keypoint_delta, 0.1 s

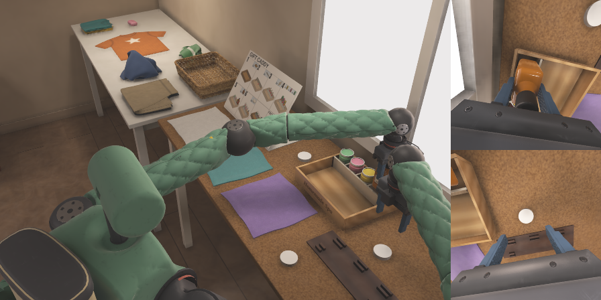R 443 904 881, 0 100 0, 44 0 -90, 79. L 503 929 1109, 0 100 0, -92 0 -40, 46. Base. Camera 1057, -2 59 81, 100 4 0

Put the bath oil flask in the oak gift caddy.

R500500500 L499505501511501503493500495 B500500500
